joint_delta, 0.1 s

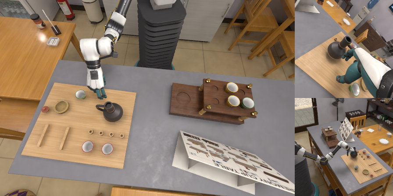R joints 44 36 78 29 -85 1, 584 -498 143, 0 0 -100, 98 -17 0, 64, tips 15 7 125, 24 86 126, 6 86 125, -10 40 66, -22 40 59. Torso joints 348. Base. Camera 959 -372 791, -39 12 -91, 24 97 3

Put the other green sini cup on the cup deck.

R480558454542549498500t500500500i500501500m500500500r500500500l500500499
